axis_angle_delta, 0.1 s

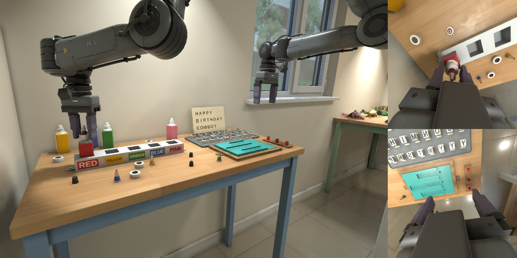R 219 -251 206, 0 0 -100, 0 -100 0, 94. L 331 455 109, 0 -1 -100, -58 -81 1, 39. Base. Camera -357 476 269, 83 -51 -22, -52 -85 2

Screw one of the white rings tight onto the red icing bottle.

right position: 0.0 0.1 0.0; rotation: 0.97 0.21 0.10 0.1
left position: 0.0 0.2 0.1; rotation: 0.02 0.01 1.00 27.0
base: 0.0 0.0 0.0
